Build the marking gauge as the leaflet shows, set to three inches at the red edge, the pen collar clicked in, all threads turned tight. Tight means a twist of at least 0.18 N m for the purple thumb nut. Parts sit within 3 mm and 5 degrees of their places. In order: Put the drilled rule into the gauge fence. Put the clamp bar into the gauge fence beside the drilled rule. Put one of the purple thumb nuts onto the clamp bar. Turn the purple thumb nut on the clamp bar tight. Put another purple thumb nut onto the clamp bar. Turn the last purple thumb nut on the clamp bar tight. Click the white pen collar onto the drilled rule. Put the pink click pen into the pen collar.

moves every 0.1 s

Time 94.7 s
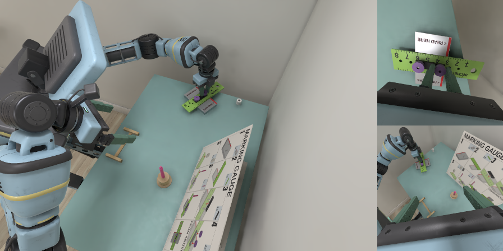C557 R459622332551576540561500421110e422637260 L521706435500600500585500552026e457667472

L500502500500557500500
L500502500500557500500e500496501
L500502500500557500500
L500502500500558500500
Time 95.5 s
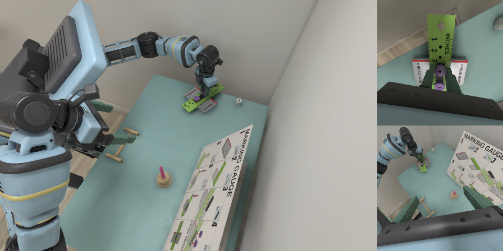C557 R459622332551576540561500421110e422637260 L522706435500600500540500408026e457665472

L499502500500558500500
L499502500500555500500
L499502500500542500500
L499502500500528500500
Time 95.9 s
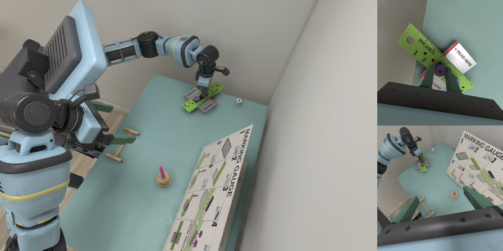C557 R459622332551576540561500421110e422637260 L522706434500600500466500406026e457665472

L499502500500521500500
L499502500500519500500
L499502500500519500500
L499502500500519500500
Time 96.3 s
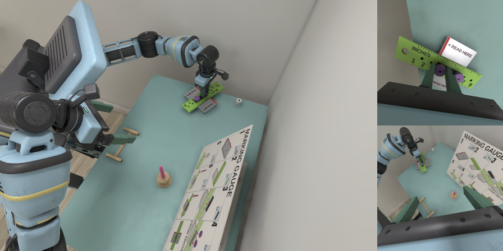C557 R459622332551576540561500421110e422637260 L522706434500600500439500420026e457665472

L499502500500519500500
L499502500500519500500
L499502501500519500500
L499502501500519500500
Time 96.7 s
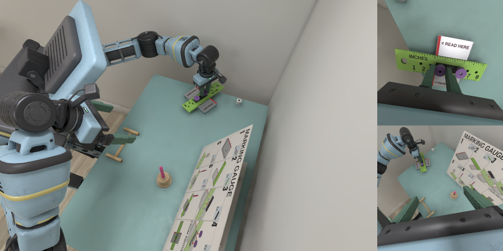C557 R459622332551576540561500421110e422637260 L521706434500600500419500441026e457665472

L499502501500519500500
L499502500500521500500
L499502500500535500500
L499502500500549500500
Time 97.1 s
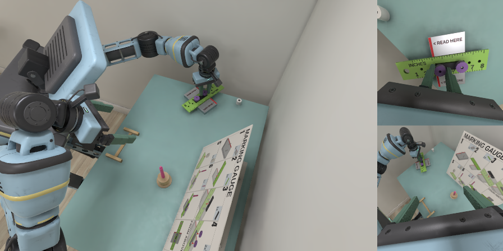C557 R459622332551576540561500421110e422637260 L521706434500600500403500475026e457665472

L499502501500556500500
L500502501500558500500
L500502501500558500500
L500502501500558500500
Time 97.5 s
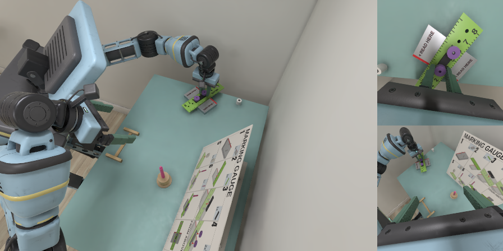C557 R459622332551576540561500421110e422637260 L521706434500600500417499556026e457665472

L500502501500558500500e499496502
L500502501500558500500
L500502500500558500500
L500502500500553500511
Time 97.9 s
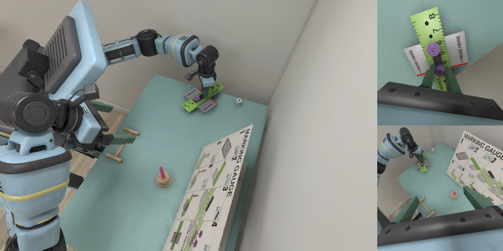C557 R459622332551576540561500421110e422637260 L521706434500600500488500599026e456663473

L500501500500530500500
L500499500500502500500
L500498500500473500500
L500498500500452500500
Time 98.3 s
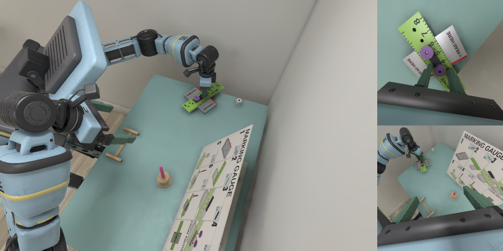C557 R459622332551576540561500421110e422637260 L521706435500600500497500600037e456663473

L500499500500442500500
L500499500500441500500
L500500500500441500500
L500500500500441500500
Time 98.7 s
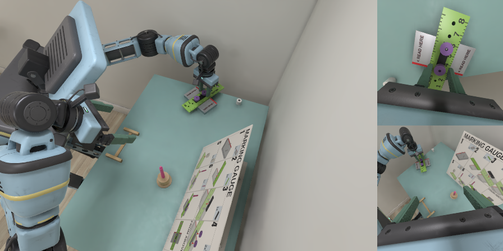C557 R459622332551576540561500421110e422637260 L521706435499600500430499571037e457664473

L500500499500441500500
L500500499500441500500
L501500500500441500500
L501500501500441499500
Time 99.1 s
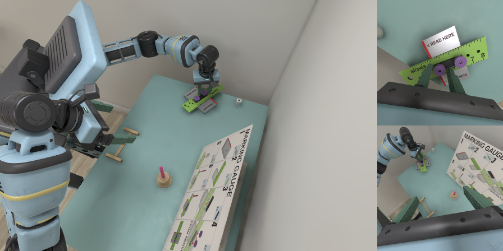C557 R459622332551576540561500421110e422637260 L521706434499600500402499480037e457665472

L500500500500441499500
L499500500500444500500e499499501
L500500500500458500500
L501500500500472500500
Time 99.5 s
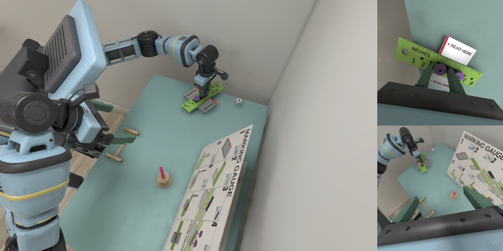C557 R459622332551576540561500421110e422636260 L521706435500600500444500417037e457664473

L500501500500479500500
L500500500500481500500
L500500500500481500500
L500500500500481500500
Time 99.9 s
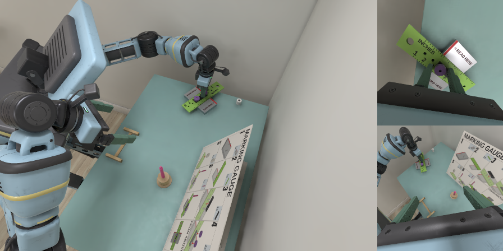C557 R459622332551576540561500421110e422637260 L521706435500600500468500405037e457665472

L500500500500481500500
L500500500500481500500
L500500500500481500500
L500500500500480500500
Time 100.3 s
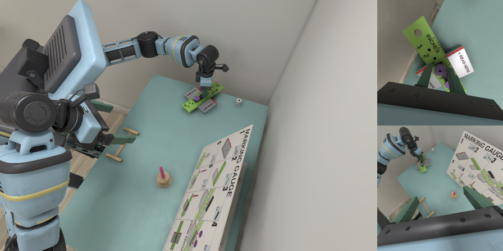C557 R459622332551576540561500421110e422637260 L521706434500600500500500400037e457665472

L500500500500480500500
L500500500500478500500
L500500500500465500500
L500500500500450500500
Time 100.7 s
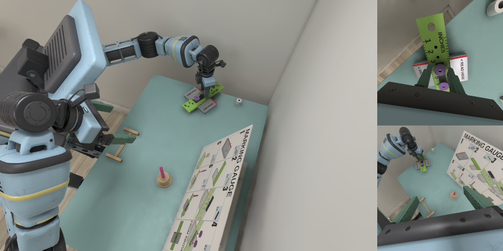C557 R459622332551576540561500421110e422637260 L521706434500600500530500405037e457666472

L500500500500443500500
L500500500500442500500e499499501
L500500500500441500500
L500499501499441500500
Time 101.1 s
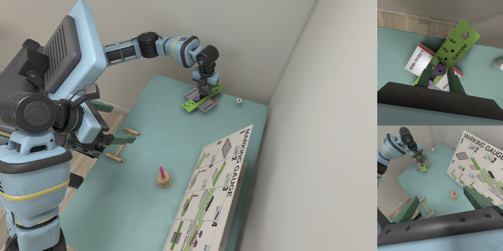C557 R459622332551577540561500421110e422637260 L521706434500600501595500469037e457666472

L499500500499441500500
L499500500500444500500
L500500500500460500500
L501500500500477500463
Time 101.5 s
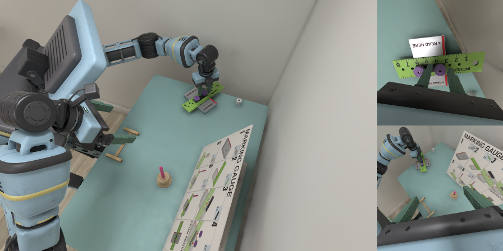C557 R459622332551576540561500421110e422637260 L521706434500600500590500543037e457667472

L500500500500490500500
hold
hold
hold
hold
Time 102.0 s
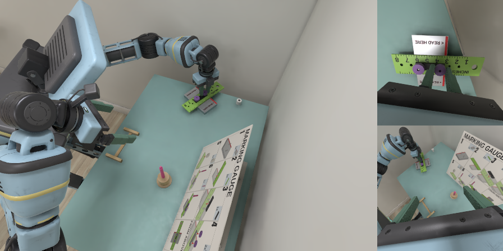C557 R459622332551577540561500421110e422637260 L521706435500600500586500551026e457667472

L500501500500524500500
L500501500500548500500
L500502500500556500500
L500502500500557500500
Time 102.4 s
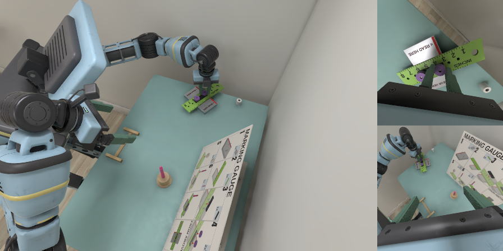C557 R459622332551576540561500421110e422637260 L521706435500600500600500498026e457666472

L500502500500557500500
L500502500500557500500
L500502500500557500500
L499502500500558500500
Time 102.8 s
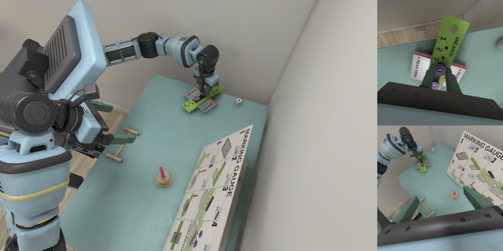C557 R459622332551576540561500421110e422637260 L521706435499600500565500424026e457666472

L499502500500558500500
L499502500500557500500
L499502500500557500500
L499502500500555500500
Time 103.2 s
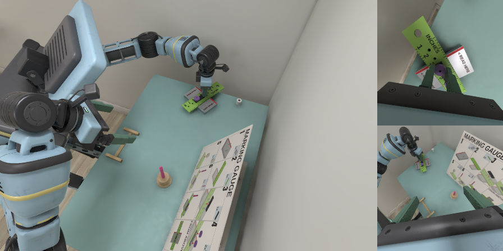C557 R459622332551576540561500421110e422637260 L522706434499600500485500401026e457665472

L499502500500542500500
L499502500500527500500
L499502500500520500500
L499502500500519499500
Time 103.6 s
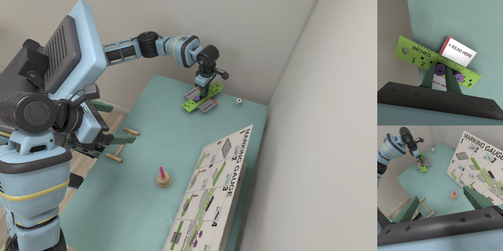C557 R459622332551576540561500421110e422637260 L521706434499600500441500419026e457665472

L499502500500519499500
L499502500500519500500
L499502500501519500500
L499502500501519500500
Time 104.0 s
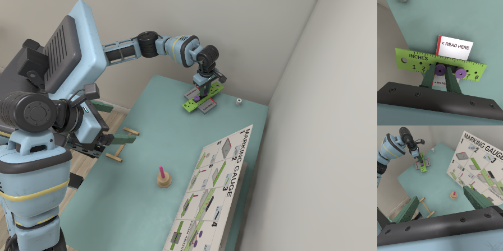C557 R459622332551576540561500421110e422637260 L521706434500600500423500437026e457665472

L499502500500519500500
L499502500500519500500
L499502501500518500500
L499502500500521500500
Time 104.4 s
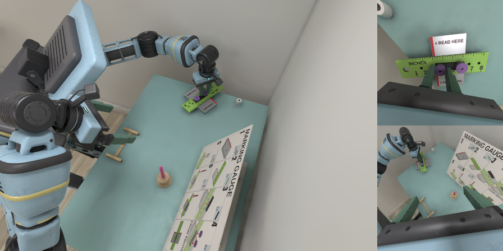C557 R459622332551576540561500421110e422637260 L521706434500600500407500464026e457665473

L499502500501534500500e499497501
L499502500501549500500
L500502501500556500500
L500502501500557500500
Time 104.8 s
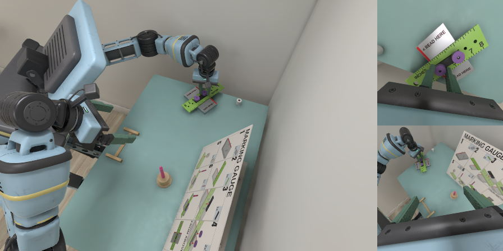C557 R459622332551576540561500421110e422637260 L521706434500600500404500528026e457664473

L500502501500557500500
L500502500500557500500
L500502500500557500500
L500502500500557500500
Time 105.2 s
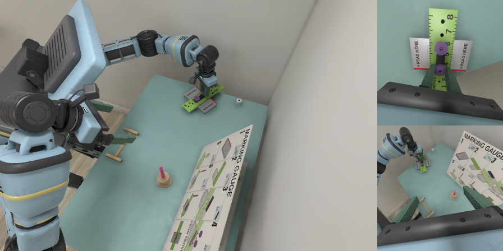C557 R459622332551576540561500421110e422637260 L521706434499600500457500590026e456664473

L500502500500558500500
L500502500500553500511
L500501500500530500500
L500500500500502500500
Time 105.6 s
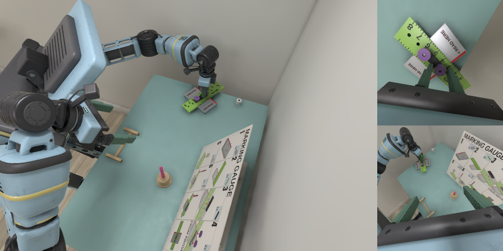C557 R459622332551576540561500421110e422637260 L521706434499600500525500597037e457664473

L500499500500472500500
L500499500500452500500
L500500500500443500500
L500500500500441500500
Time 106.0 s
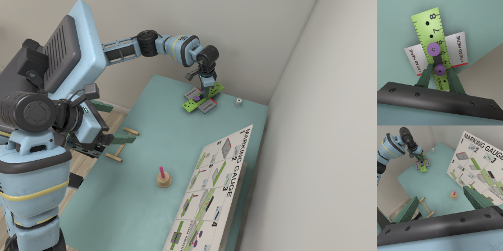C557 R459622332551576540561500421110e422637260 L521706434499600500466500594037e457664472

L500500500500441500500e500498501
L500500500500441500500
L500500500500441500500
L500499500500441500500
